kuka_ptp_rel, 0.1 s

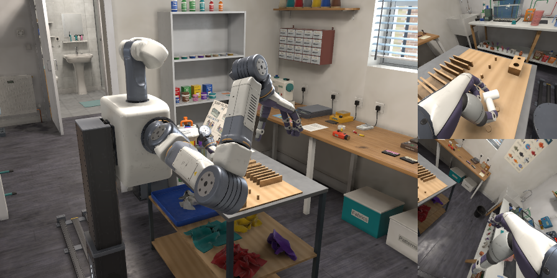R joints 132 96 -75 123 -79 108 -151, 318 -421 526, 0 0 -100, 100 0 0, 96, tips 15 -12 123, 21 106 124, 4 106 125, -13 107 122, -28 104 102. L joints 31 44 -29 70 93 -75 -32, 533 295 80, -37 -34 -86, -75 66 6, 30, tips 16 -15 124, 16 -77 125, 7 -43 67, -10 -40 59, -21 -40 54. Torso joints 832. Base. Camera -343 -1242 869, 45 83 -33, 88 -48 -1

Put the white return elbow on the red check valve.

L: PTP_REL {A1 1.41, A2 0.86, A3 -0.87, A4 0.77, A5 -2.80, A6 0.20, A7 4.06}
L: GRIP(14.5)
L: SET_middle({middle_x 0.0, middle_y 0.0, middle_z -0.9})
L: SET_little({little_x -0.3, little_y -0.8, little_z -1.1})
